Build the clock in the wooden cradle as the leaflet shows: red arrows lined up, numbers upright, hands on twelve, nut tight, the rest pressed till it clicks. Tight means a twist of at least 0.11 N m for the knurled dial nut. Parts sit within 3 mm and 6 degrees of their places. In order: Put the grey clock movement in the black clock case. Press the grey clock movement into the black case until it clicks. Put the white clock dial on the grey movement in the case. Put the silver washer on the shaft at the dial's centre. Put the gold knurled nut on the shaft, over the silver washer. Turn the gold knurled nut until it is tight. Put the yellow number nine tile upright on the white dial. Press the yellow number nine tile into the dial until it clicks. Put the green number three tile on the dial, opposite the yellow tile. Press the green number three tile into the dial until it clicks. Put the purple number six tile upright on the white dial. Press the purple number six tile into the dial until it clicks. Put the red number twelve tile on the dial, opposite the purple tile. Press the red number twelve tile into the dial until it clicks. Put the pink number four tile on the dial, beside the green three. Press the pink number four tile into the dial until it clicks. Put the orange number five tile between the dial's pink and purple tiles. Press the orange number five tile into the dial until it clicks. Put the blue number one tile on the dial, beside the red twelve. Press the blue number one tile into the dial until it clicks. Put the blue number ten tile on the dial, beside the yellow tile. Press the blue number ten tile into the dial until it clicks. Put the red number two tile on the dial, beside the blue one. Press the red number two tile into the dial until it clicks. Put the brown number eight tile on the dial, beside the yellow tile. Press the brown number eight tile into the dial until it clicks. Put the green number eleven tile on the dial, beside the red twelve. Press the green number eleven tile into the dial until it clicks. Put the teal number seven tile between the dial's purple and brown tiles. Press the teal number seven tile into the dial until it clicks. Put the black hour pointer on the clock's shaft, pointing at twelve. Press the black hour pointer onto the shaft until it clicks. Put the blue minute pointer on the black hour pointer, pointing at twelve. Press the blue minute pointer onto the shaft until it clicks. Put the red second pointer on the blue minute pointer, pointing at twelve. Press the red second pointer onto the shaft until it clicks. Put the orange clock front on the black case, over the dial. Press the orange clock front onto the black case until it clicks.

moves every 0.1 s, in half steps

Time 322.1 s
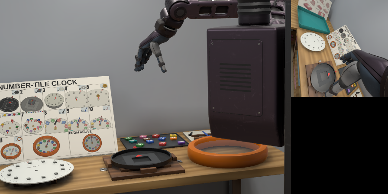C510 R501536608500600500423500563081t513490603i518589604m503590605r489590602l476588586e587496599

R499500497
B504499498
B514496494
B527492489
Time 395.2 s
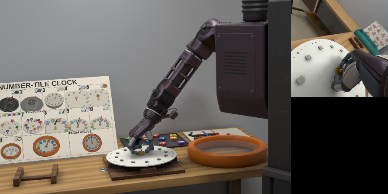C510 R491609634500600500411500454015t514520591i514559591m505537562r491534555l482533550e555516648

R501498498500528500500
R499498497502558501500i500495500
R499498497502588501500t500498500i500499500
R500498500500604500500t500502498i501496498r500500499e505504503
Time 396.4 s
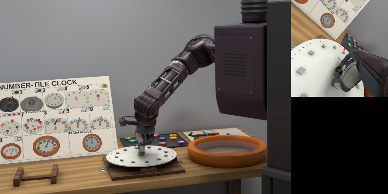C510 R491609635500600499496501600009t517524590i515555591m505537555r492533550l482533545e544528640

R505502496503608499500m500500498r500501498l500501498e422474425
R505502496502600501500t498509496m500501498r500501498e433480427
R503502495502586501500e449492438
R502502497502554501500
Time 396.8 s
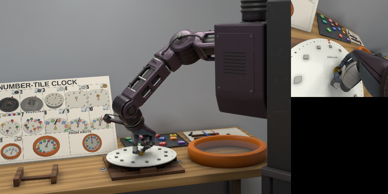C510 R492609634501600500558499581009t517524590i515554591m505538553r492534548l482534544e530523626

R502502497
hold
hold
R504502498500488500500t498505498i501495498
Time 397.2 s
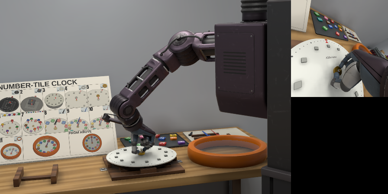C510 R492609634500600500562500579009t517524590i515554591m505538553r492534548l482534544e529524625

R504502498500472500500t500500499i500499500e509496513
R504502498500440500500t500498500i500502500
R502502501499410502500t499496500i499504500
R497502501499394502500e553498562
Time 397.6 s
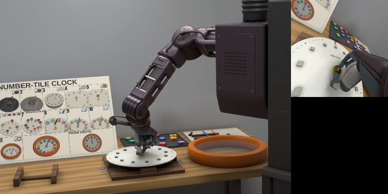C510 R493609634501600500518500598014t518521590i514556591m505538553r492534548l482534544e532520629

R496500500499392502500e567512573
R497500501499392502500t499500500i500501500m500499503r500500502l500500501
R498500499499392502500m500499504l500500502
R497500498499392502500t498500500m500500505r500500503l500500503
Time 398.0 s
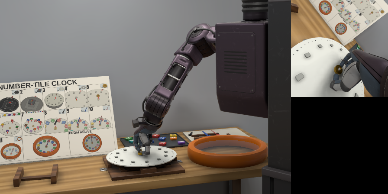C510 R492609634501600500445501583015t517520590i514559591m505537556r492534550l482534545e544519641

R497498498499392502500i500501500m500500504l500500502
R498498499499392502500m500500503
R498498499499392502500r500500502l500500501e580526546
R498500499499392502500e560524533
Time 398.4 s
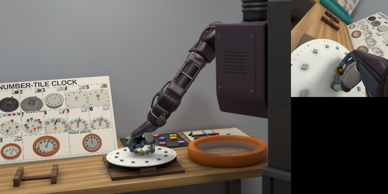C510 R492609634501600500402501521016t515520590i514559591m505537560r492534552l482534547e557519649

R498498503501398503500m500500501l500500501
R496496502501426503500t499500500r500500502
R494496499499456502500m500500501l501500501
R498498496499474502500m500500502e483490489
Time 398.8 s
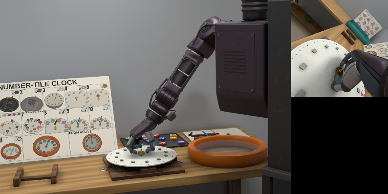C510 R491609634500600500403500476016t515520590i514559591m505537560r492534554l482534548e555515648

R501498498500476500500r500500501l501499502e495500497
R503498499501476498500i500500501l500500501
R501500498501476498500l500500501
R499500497500476500500l500500501
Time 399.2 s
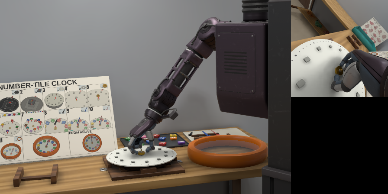C510 R491609634500600500409500458016t514520590i514559592m505537562r492534555l482533549e555515647

R499500497500484500500
hold
hold
hold
R499498497500512500500t500505500i500495500
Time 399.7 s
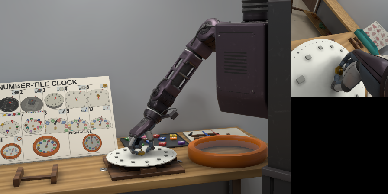C510 R492609634500600500412500453016t514520590i514559592m505537562r492534555l482533550e554516647

R499498497500528500500
R499498497500558500500i500495500
R498498499500588500500i500500499
R498498499502604501500t500499500i501497499
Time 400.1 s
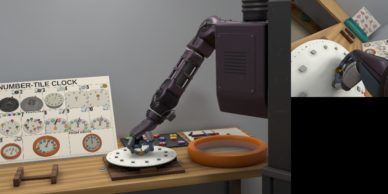C510 R491609634500600499401500489010t514523590i514556592m505537562r492534555l482533550e555514648

R501500498502608501500t500503498i501494497m500500498r500500499l500500498e512544510
R502500497500608500500t501502499i501495499r500500498
R506502499499608497500t501504499i501495499m500500497e503582502
R503502495501608498500i501494498r500500498l500500498
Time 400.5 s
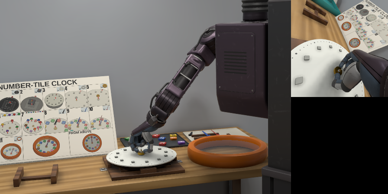C510 R491609635499600500422500562010t514523590i515555592m505537560r492534553l482533548e556524649

R505502496501608498500t500505498i501493497m500500498r500500498e455548470
R501502494500608500500i501492497m500500498r500500498l500501498e428504453
R501502494500608500500t500506498m500500498r500501498e417484441
R501502494501610498500i501491496m500500498l500501498e413474429
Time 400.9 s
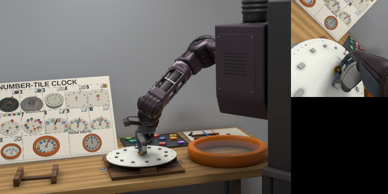C510 R492609635500600500487500599009t515524590i515555592m505537557r492534551l482534546e544528640

R500502496501608498500t500507498i501490496m500500498r500501498e420474424
R500502496502600501500t500508497e434480428
R500502496502588501500i502489495m500501498e451486436
R499502497500552500500
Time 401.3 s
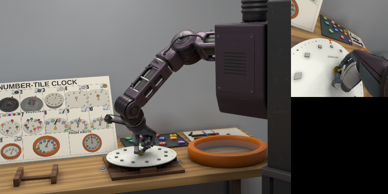C510 R492609634500600500549500587009t515524590i515554592m505537555r492535549l482534545e530523626

R499502497499520502500t500510496i502488494r500501498l500501499
hold
hold
R501502498500488500500t500508497i502490496m500500499l500500499
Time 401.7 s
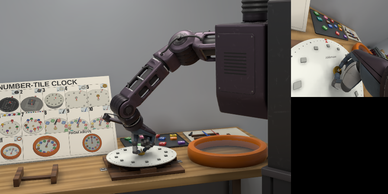C510 R492609634500600500562500578009t515524590i515554592m505538554r492536548l481535544e529524625

R501502498500472500500t500503499i501497499l500499500e509498513
R503502499500440500500t500499500i500501500m500500501r500500501l500500501e527500536
R500504500500410500500t499496500i499503500m500500501l500500501
R498502499499392502500t499495501i499504500e548492556
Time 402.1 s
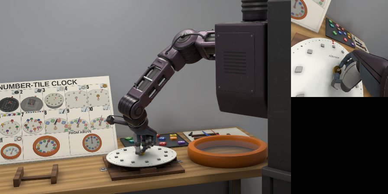C510 R492609634501600500529500596011t516522590i515555592m505538554r492536548l481535544e533522630

R498500499499388502500t499497500e558496562
R499500497499390502500i500503500m500499502r500500501l500500501
R498500496499392502500m500499504
R498498496499392502500i500501500m500500505r500497503l501498503
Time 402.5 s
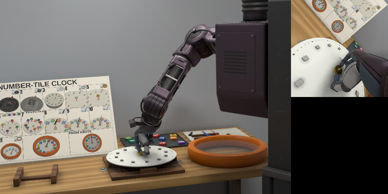C510 R492609634500600500461500592016t515519590i514559592m505537556r492536549l481535545e545520641

R497498498499392502500m500500505r500498503l501498503
R498498499500392500500r500500503l500500502
R498498499500390500500r500501503l500500501e578524544
R498498499499390502500m500500501r500500502l500500501e561524534
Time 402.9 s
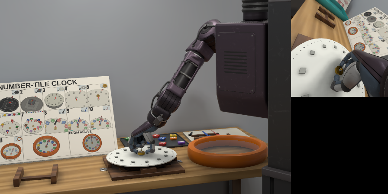C510 R492609634501600500405501530016t515519590i514559592m505537561r492535553l482534548e557518649

R499498502498398503500r500499502l501499502
R496496500499426502500
R492496497501456503500
R497498498499472502500e486492491
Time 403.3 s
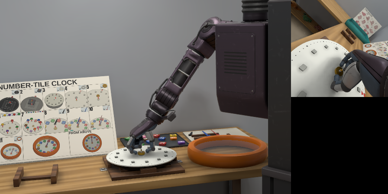C510 R491609634500600500403500476016t515519590i514559592m505537562r492534555l482533550e555515648

R503498499500476500500r500500501
R504500500501478498500e498502499
R499498497500478500500m500500501
R499500497500478500500
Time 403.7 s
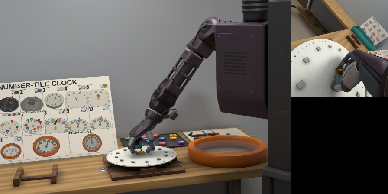C510 R492609634500600500408500461016t515519590i514559592m505537562r492534556l482533550e555515647

R499498497500484500500
hold
hold
R499500497500512500500t500504501i501495500
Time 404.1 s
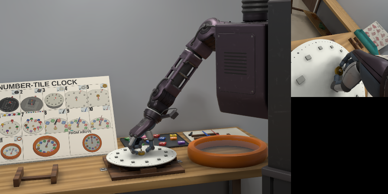C510 R492609634500600500412500453016t515519590i514559592m505537563r492534556l482533550e554515647

R497500498500526500500
R498500499500558500500t500504500i501495500
R499500497500590500500t500503500i499500500
R501498498502606501500t500499499i500498499
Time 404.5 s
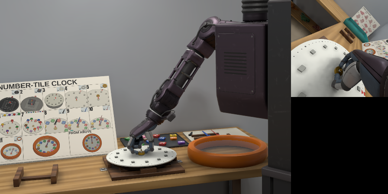C510 R491609634500600499400499490010t514523591i515555592m505537563r492534556l482533550e555514648

R501500498502608501500t501504498i501494497m500500498r500500498l500500499e514546511
R499500497501608498500t501508496i502489495m500500497l500500498e522582514
R506502499499606497500t501510496r500500497
R506502499499608497500t501512496i502488495m500500497l501500498
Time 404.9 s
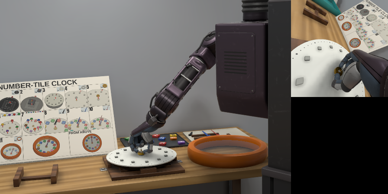C510 R491609635500600500421500562010t515523590i515555591m505537560r492534554l482533548e557526649

R504502498501608498500i502487494r500500498l501500498e444534465
R505502496501610498500t500511495m500500497r500500498e427510451
R505504496501608498500r500500498l500500498e417484441
R505504496501608498500e413468429
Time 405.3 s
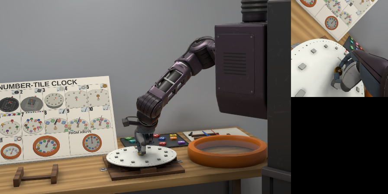C510 R491609635500600499486501599010t516523590i515555592m505537557r492534551l483533546e544528640

R505502496502608501500m500500498r499500498l500500498e419466423
R503502495502602501500e434480428
R503502495502586501500e453490440
R503500495500554500500t497511495m500500498r500501498l500501499
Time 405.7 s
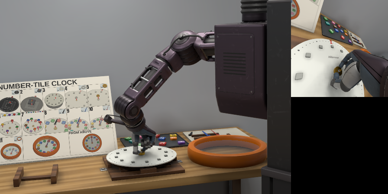C510 R492609635500600500554500584010t518523590i515554592m505537555r492533549l482533544e530524626

hold
hold
hold
R502502497500488500500t498506498i501493497
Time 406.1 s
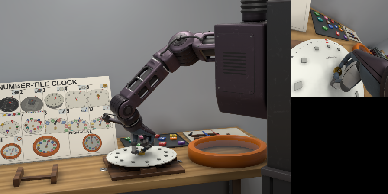C510 R492609634500600500562500579010t517523590i515554592m505537553r492534548l482534543e529524625

R502502497500472500500t500500499i500499500e508494514
R504502498500440500500t500498500i500502500
R503502499499410502500t499496501i500504500
R498502499499394502500t499496501e552498564
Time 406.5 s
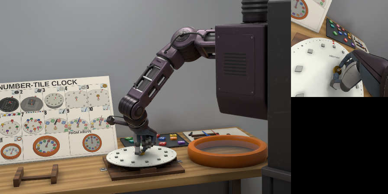C510 R492609634501600500527500596013t518521590i515556592m505537553r492534548l482534543e532520628

R497500498499392502500t499498500i500503500m500500502r500500502l500500501e567512573
R497500501499392502500t498500500i499502500m500500505r500498502
R498500499499392502500r500498503
R498500496499392502500t498501500m500500505r500500504l500499504
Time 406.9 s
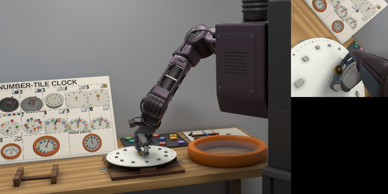C510 R492609635500600500453500588016t516519591i514559592m505537558r492533550l482534544e544519641

R498498499500392500500m500500504l500499503
R498498499500392500500r500500502
R498498499499392502500m500500502r500500502l500500501
R498500499499390502500l500500501e563524535
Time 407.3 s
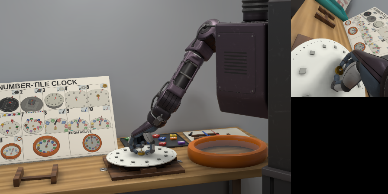C510 R492609634501600500405501531016t515520591i514559592m505537561r492533553l482533547e554516648

R497498501499396502500
R496498502498424503500r500501501l501500501
R493494500501454503500l501500501
R498498496500472500500l500500501e486490491
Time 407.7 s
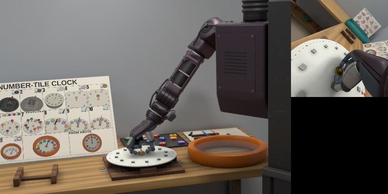C510 R491609634500600500403500476016t515520591i514559592m505537562r492534555l482533549e555515648

R502498497500476500500l500500501
R504500500501476498500l500500501
R501500498500476500500e500506500
R499500497500476500500
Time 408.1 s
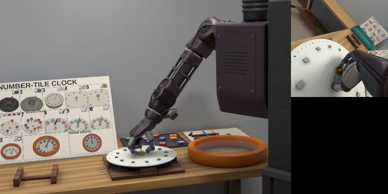C510 R491609635500600500408500461016t515520591i514559592m505537562r492534555l482533550e554515647

hold
hold
hold
R498498496502510501500t500505500i501495500
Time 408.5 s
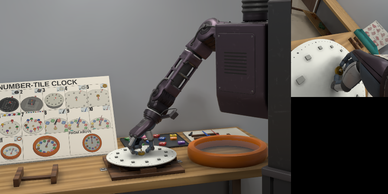C510 R491609634500600500411500454016t515520591i514559592m505537562r492534555l482533550e554516647

R497500498500526500500
R498500499500558500500i501495500
R499498497500588500500t500498500i501495500
R499498497502606501500t500500499i500497499
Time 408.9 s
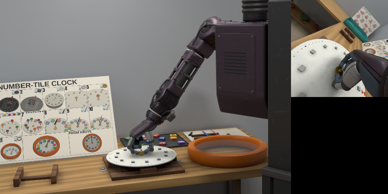C510 R491609634500600499401500490010t514523591i515555592m505537562r492534555l482533550e555514648

R501500498502608501500t501506497i501494496m500500498r500500498l500500498e514546511
R503500499501608498500t501511495i501491494m500500497e524582515
R506500501499606497500t502511495i502490494r500500497l501500498
R504500500501608498500t501512495i502487494m500500497l501501498
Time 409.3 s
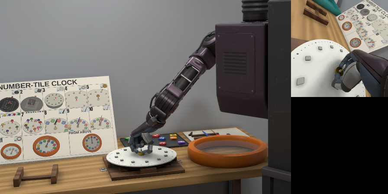C510 R491609634500600499416500554010t515523590i514555592m505537560r492534553l482533548e557526649

R504500498503610499500r500500498e447538464
R504500498501608498500m500500497r500500498l500500498e428506453
R504502498501608498500r500500498l500500498e417478441
R504502498503608499500e411464428
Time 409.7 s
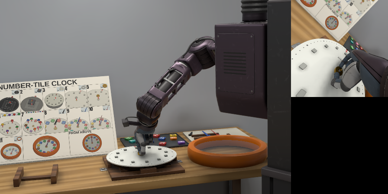C510 R491609634500600499487501599009t517524590i514555592m505537556r492534551l482533546e544529640

R505500496503608499500m500500498r500500498l500500498e420468424
R505500496502602501500e436476429
R502500497502586501500e451490439
R502500497502554501500t497510496m500501498r500501499l500501499
